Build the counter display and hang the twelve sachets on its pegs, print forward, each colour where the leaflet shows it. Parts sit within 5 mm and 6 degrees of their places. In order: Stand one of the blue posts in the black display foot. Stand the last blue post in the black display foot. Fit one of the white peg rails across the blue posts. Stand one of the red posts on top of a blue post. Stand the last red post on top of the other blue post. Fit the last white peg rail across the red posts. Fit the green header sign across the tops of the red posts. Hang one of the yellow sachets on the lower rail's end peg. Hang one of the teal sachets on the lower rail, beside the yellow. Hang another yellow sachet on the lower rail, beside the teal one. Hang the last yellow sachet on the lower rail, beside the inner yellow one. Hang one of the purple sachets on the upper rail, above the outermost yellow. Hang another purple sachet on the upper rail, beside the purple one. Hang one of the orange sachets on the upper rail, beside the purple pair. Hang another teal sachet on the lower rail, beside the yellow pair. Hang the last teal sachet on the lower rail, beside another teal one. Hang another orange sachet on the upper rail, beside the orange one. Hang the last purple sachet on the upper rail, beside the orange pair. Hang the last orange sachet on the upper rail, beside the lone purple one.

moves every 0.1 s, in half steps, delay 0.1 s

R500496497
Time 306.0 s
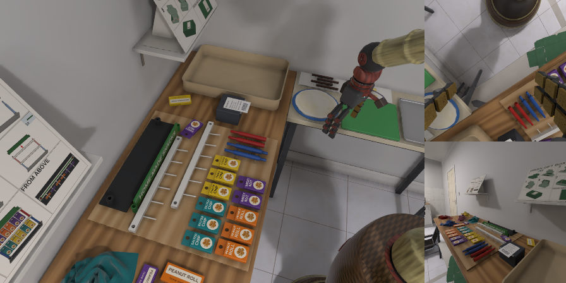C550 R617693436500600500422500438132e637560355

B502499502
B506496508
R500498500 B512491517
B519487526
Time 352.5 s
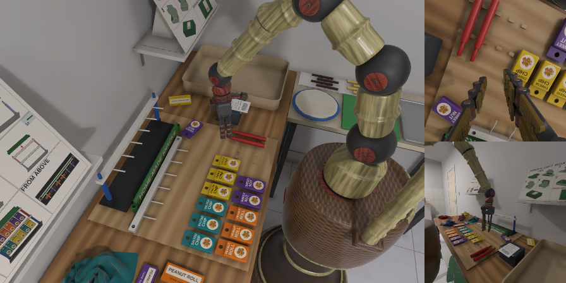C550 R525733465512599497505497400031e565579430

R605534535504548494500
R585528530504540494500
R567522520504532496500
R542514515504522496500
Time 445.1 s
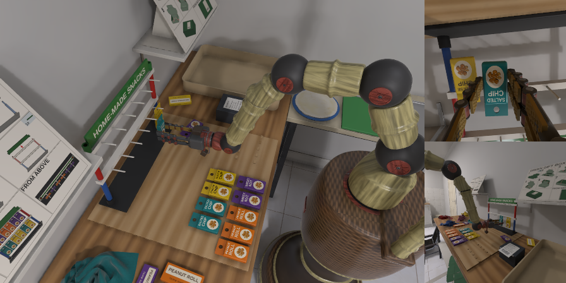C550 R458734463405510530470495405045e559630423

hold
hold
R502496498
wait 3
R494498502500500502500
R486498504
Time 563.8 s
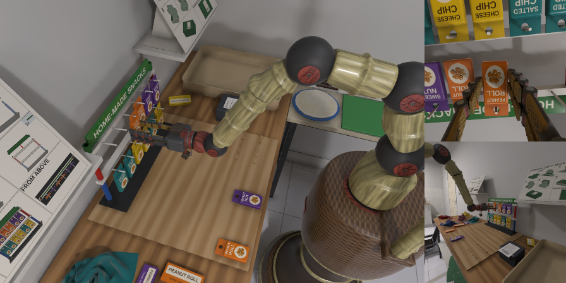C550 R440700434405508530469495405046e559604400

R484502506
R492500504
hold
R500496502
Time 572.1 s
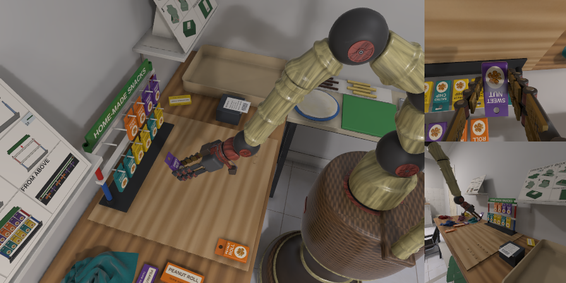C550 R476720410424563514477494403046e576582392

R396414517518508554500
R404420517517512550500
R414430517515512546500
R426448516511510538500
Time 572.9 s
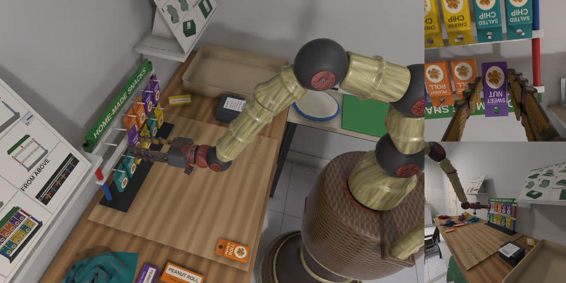C550 R443699415405512529470495405046e562597390

R496496504
hold
hold
hold
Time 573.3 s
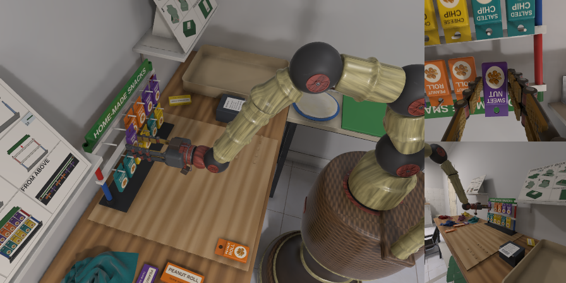C550 R442698416405510529470495405046e560600390

R494500504502500502500
R486500506
R474504509
R466504513
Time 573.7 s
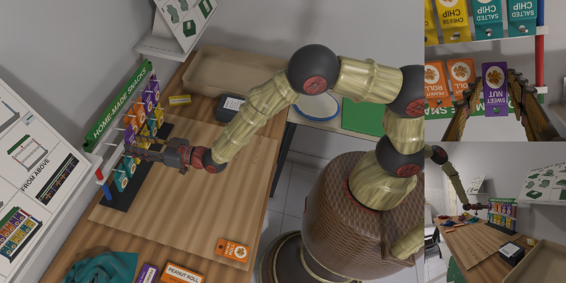C550 R439699417405509529470495405046e558602390

R468506513
R474502511
R484502506
R490500504
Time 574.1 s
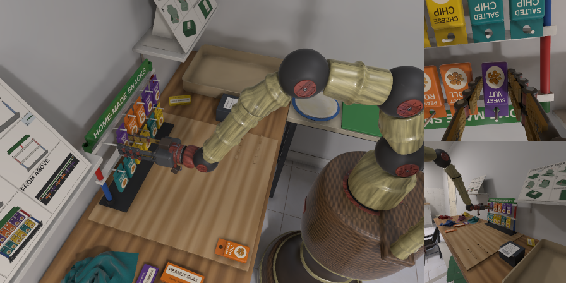C550 R433701419405509530470495405046e555605392

hold
R500496502
hold
hold
R504496502500500502513
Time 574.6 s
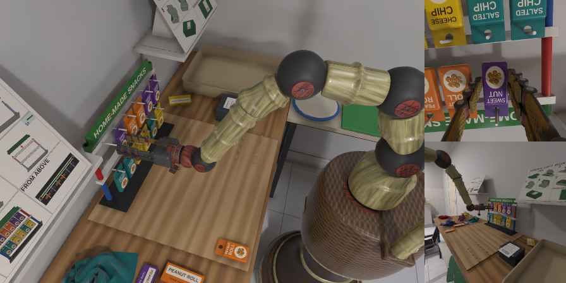C550 R432701419405509529470495405046e554606392

hold
hold
hold
hold
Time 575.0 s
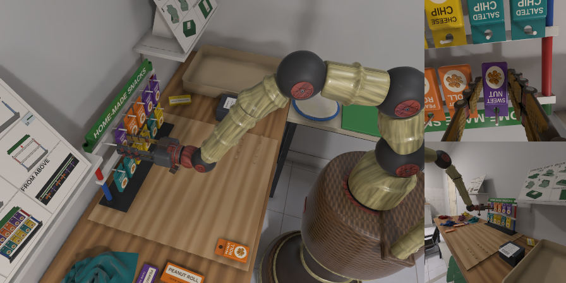C550 R432701419405508529470495405047e554606392

hold
hold
hold
R502500500498500498500
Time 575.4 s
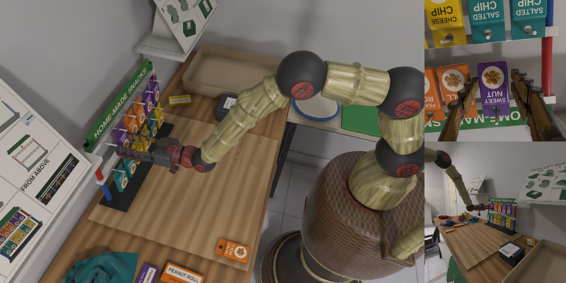C550 R432701419405508529470495405059e554606392

R504504500498500494500
R508514500496500486500
R512524500493500478500
R520526495491500474500
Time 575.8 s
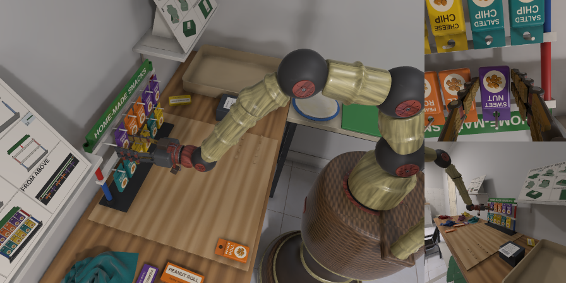C550 R433705419406517529470495405059e555604392

R532522493491500472500
R546510487489500470500
R556488482487496468500
R563484472483490466500
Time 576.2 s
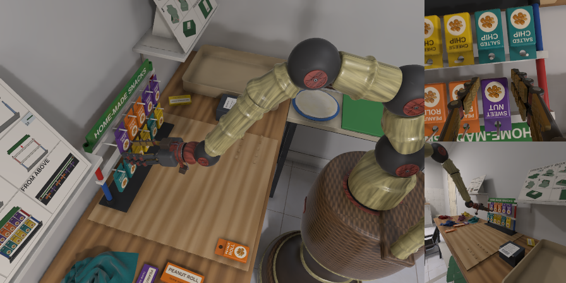C550 R439708417410534528469495405059e559598391

R569500464479484467500
R577528450475486467500
R584550440477492465500
R590564429479496463500
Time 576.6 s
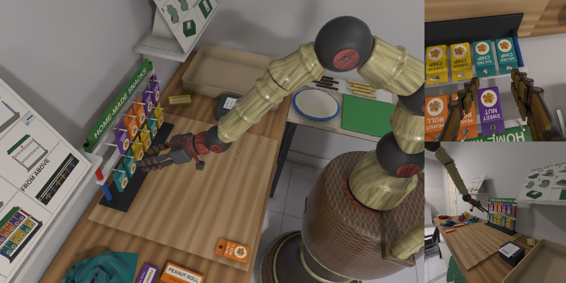C550 R456712407421560512475487404059e571585390

R594566423481498461500
R598564421483500458500
R600560421485500456500
R604558419485500456500
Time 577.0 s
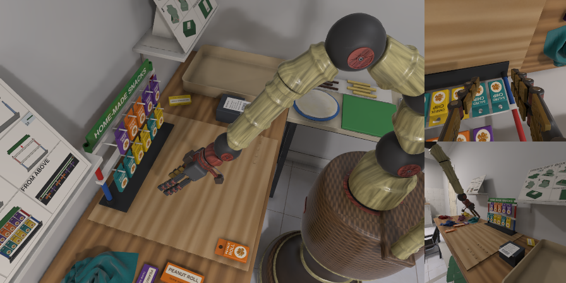C550 R474725391440580504471483406059e574582385

R604552419489500456500
R606544415491500456500e497500466
R607540411493498456500e493502462
R607536407495496456500e489506456
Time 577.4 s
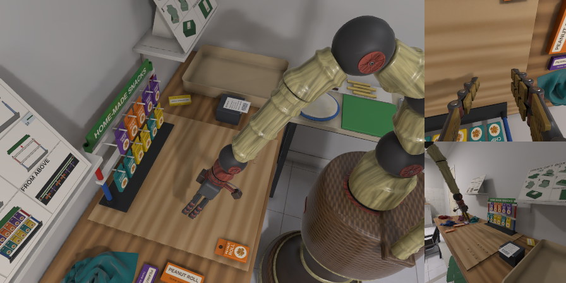C550 R495735375466594499467487407059e575580379

R607532411499496456500e487508454
R602526419501496458500
R594522427503494462500
R578516440501494468500
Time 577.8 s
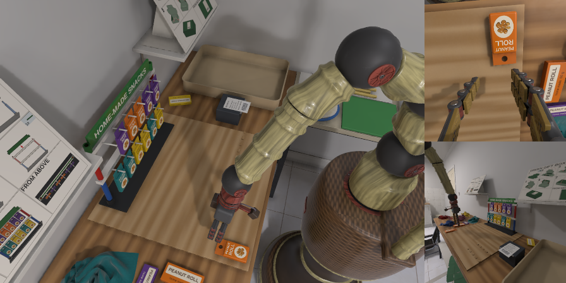C550 R513740361490599499467496406059e574581372

R563512450497494474500
R545506465493496480500
R531504477496498486500
R518500487498498492500
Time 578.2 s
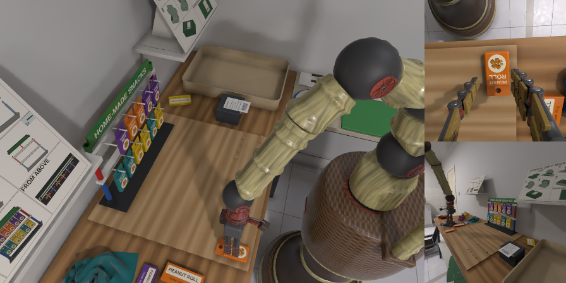C550 R524742352506600498470500405059e572582366

hold
hold
hold
R504506502498502500500
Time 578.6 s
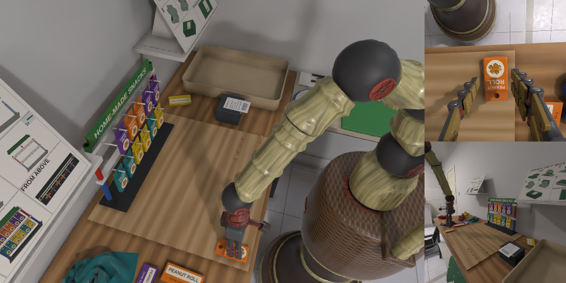C550 R526743350508600498470501405059e572583365

R504518500
R506534500
R504544498
R506544500
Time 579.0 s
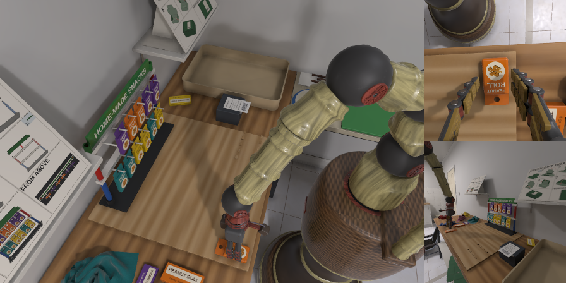C550 R526749350509600497469500405059e568587364

R506538500
R506524500
R504514500
R502504502
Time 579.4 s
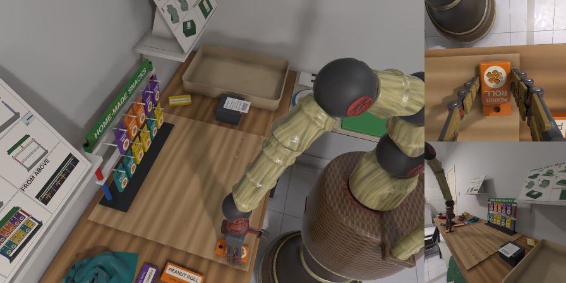C550 R527756350509600497470500405059e564591363

hold
hold
R502496500
hold
hold
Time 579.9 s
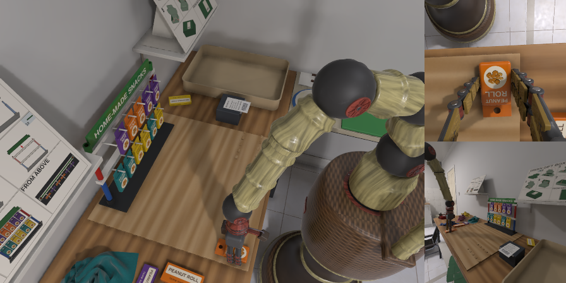C550 R527756350509600497470500405059e564592363

R502496502500500500486
hold
hold
hold
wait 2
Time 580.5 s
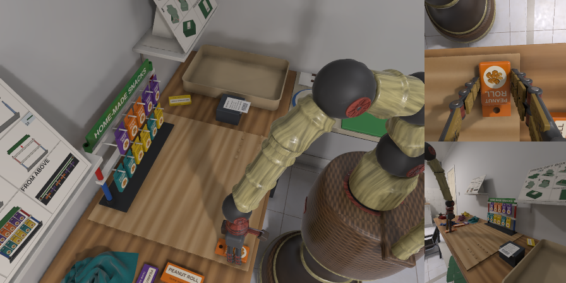C550 R527756350509600497469500405054e564592363

hold
hold
hold
R502488500
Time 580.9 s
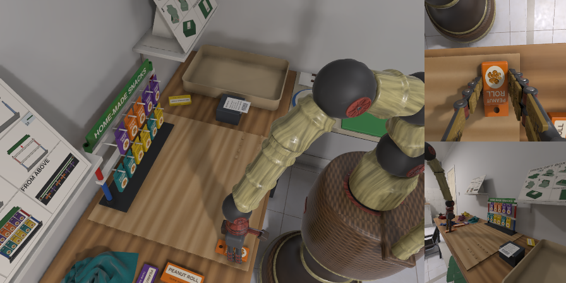C550 R527756350509600497470500405046e564592363

R500474502
R490452506500500506500
R478438515500500512500
R451440529501502524500
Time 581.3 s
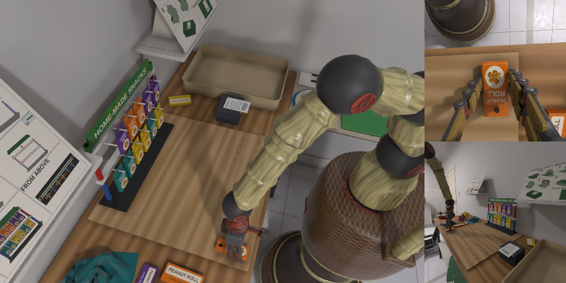C550 R525750351506600497469499405046e569586365

R425452544501504536500
R400462559499502546500
R386462565498502552500
R388462563498500552500
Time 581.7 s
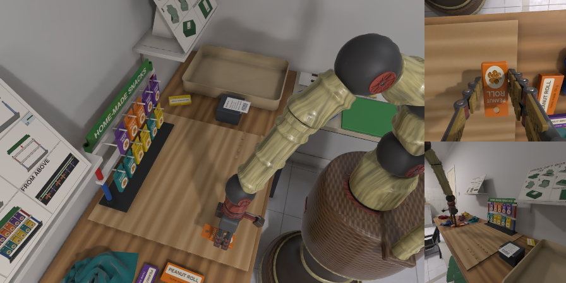C550 R509741360481598497469491405046e574582372

R396460561499500550500
R400454561504498552500e499512530
R392444569506498556500e495514530
R390434573510500558500
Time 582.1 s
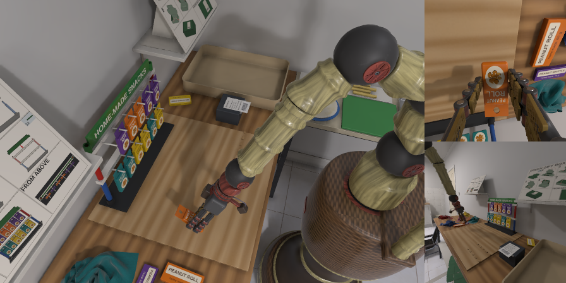C550 R487733371449586496475481405046e575583378

R394428569512498558500
R398420565516500558500
R404416561520504555500
R410416559524512553500
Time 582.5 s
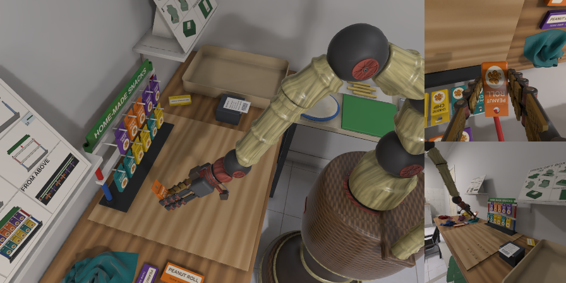C550 R466719384420560501483480403046e573586383

R418418554527520549500
R425426550527524543500
R431438544523522539500
R439452538519518533500
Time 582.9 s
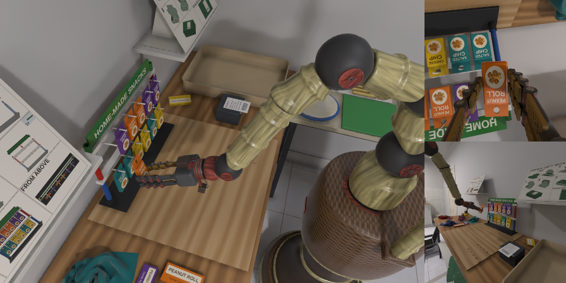C550 R451706393408535518477489403046e568591381

R447466532515512530500
R459478523511508522500
R472490515508504516500
R484494506
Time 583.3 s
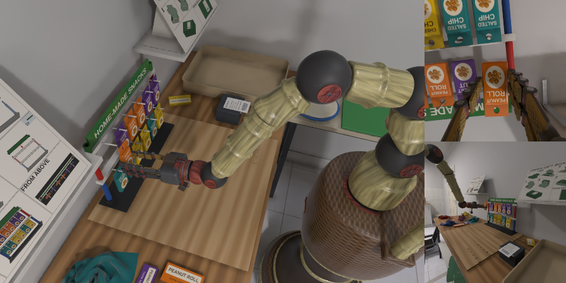C550 R439699400405513529470494405046e560601381

R496498502502500504500
hold
hold
hold
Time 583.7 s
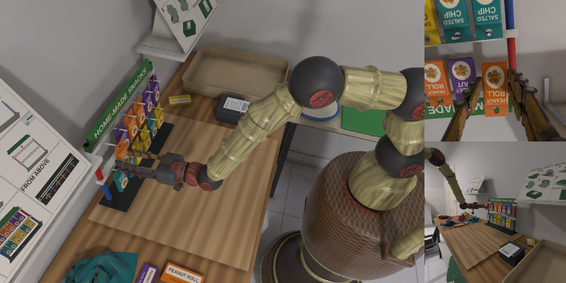C550 R437699400405509530470495405046e559602381

R494498504
R486498506498500502500
R474502511
R468506513
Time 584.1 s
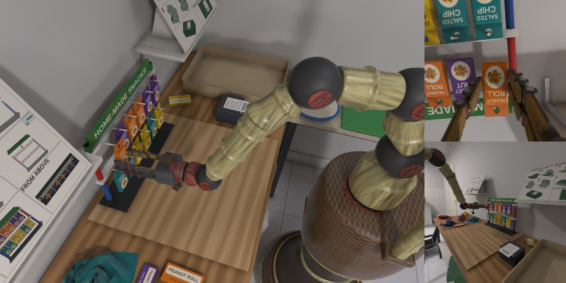C550 R435699401405509530470494405046e557604381

R466504513
R474504511
R484500508
R492500506
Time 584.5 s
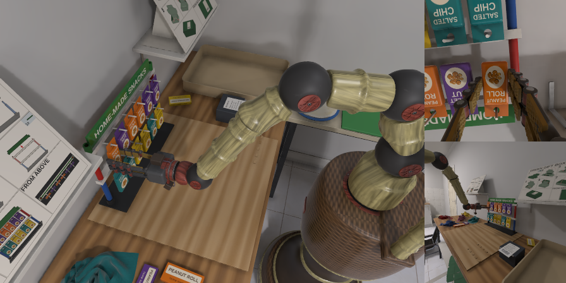C550 R429701403405509530470494405046e554607382

hold
R500498502
hold
hold
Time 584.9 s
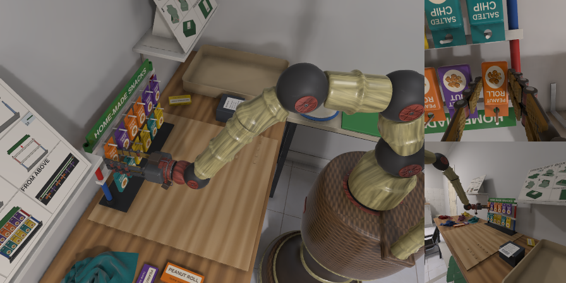C550 R427701403405509529470494405046e553608383

hold
R504496500500500500512
hold
hold
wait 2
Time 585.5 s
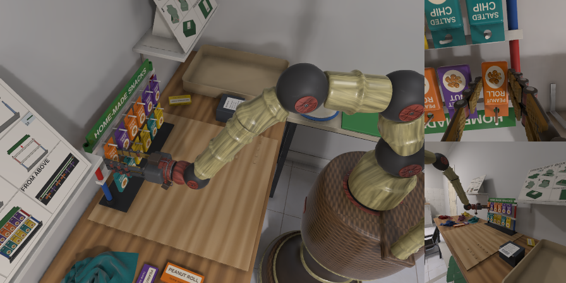C550 R427701403405509529470494405048e553608382

hold
hold
hold
R504498502500500498500
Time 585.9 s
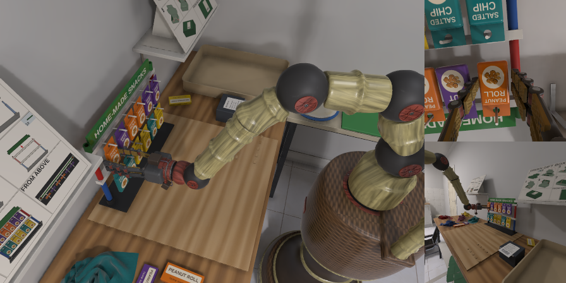C550 R427701403405509529470494405058e553608382

R504502502498500496500
R506510502496502490500
R508520500494502484500
R514526496493500478500
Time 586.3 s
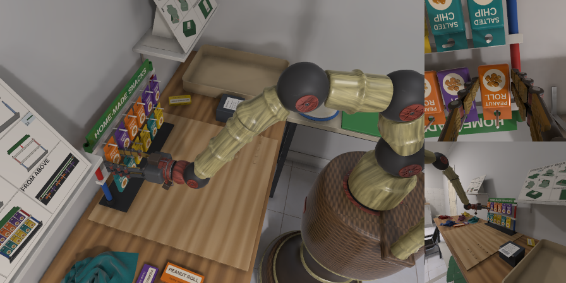C550 R428703403406514530469494405058e553607382

R522526495493500476500
R530514493493500476500
R538500489491500474500
R542486489491498476500
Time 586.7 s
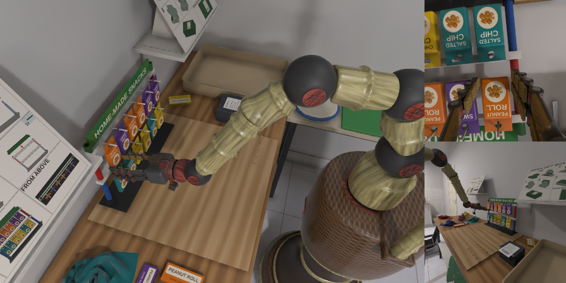C550 R433708402410533529468495405058e557600382

R540480489489494478500
R538476499490492484500
R534470513492494488500
R535462535498500494500
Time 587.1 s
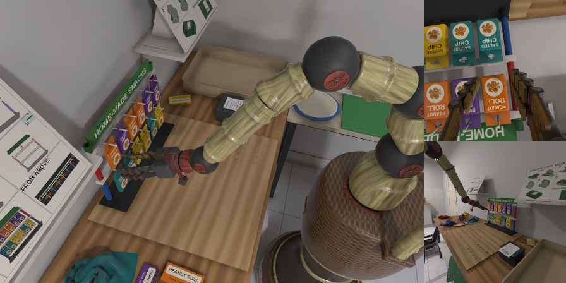C550 R440704401413545523471493404058e566590384

R534450559504508502500
R536440579508514506500
R541436591510516508500
R541430595510516510500
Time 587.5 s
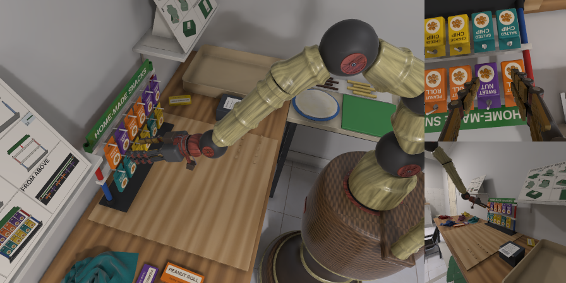C550 R447693415414541530465496406058e573583387

R541432597510514510500
R531432593508510510500
R517436588508504510500
R494448576506498510500
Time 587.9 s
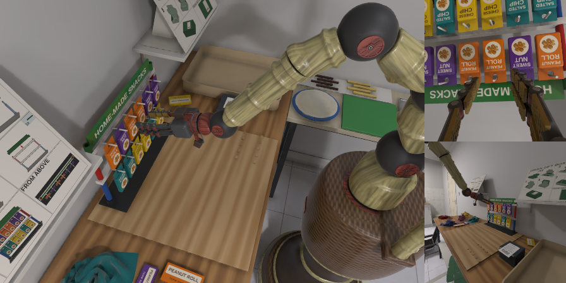C550 R453681433414534538459499409058e581579393

R470460561506494510500
R449472543506490508500
R437480530504488508500
R443484522502488508500
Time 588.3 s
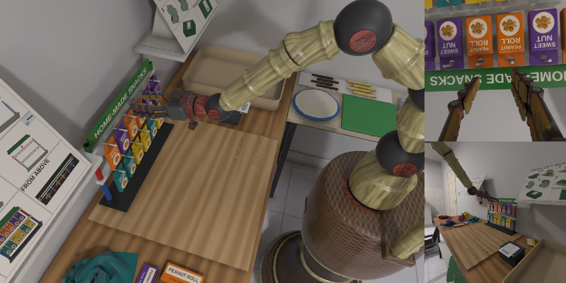C550 R443675443410528533465500406058e578581398

R456488515502490506500
R474488509502494504500
R488492504
R494494502
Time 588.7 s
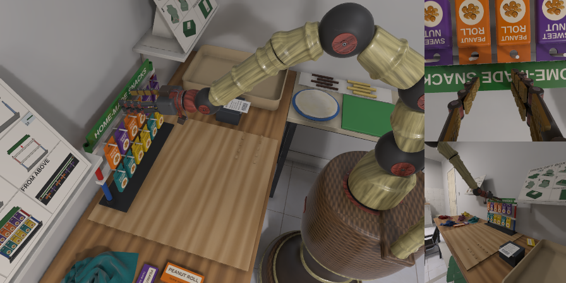C550 R436674445408525530470500405058e574584401

R496498502
R494498504
R494496504
R496496504
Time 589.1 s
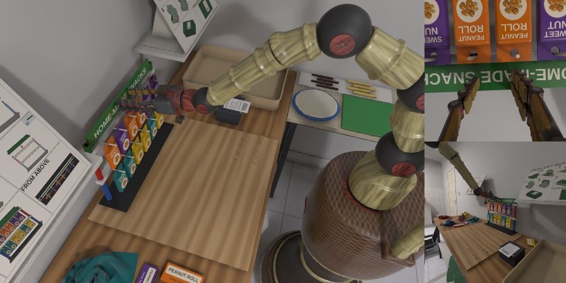C550 R435674445408525530470500405058e573585401

R496494502
R496496502
R496496504
R496498504
